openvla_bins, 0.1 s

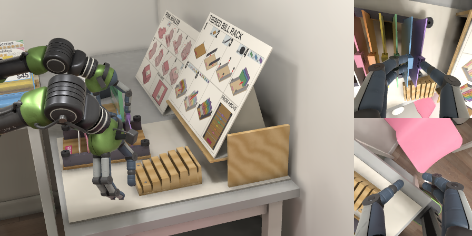R -114 144 1068, 27 92 28, -49 38 -78, 38, tips 0 -28 145, 12 27 146, -12 27 146. L -168 -17 1461, 39 81 43, 90 -44 1, 25, tips 0 24 146, 12 -18 147, -12 -19 147. Base. Camera 691, -5 -91 -41

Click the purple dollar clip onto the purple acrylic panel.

128 128 128 128 128 128 77 128 128 128 128 128 128 128 128 128 128 128 128 128 128 128 19 128 126 128 128 128 128 128 128 128 128 128 128
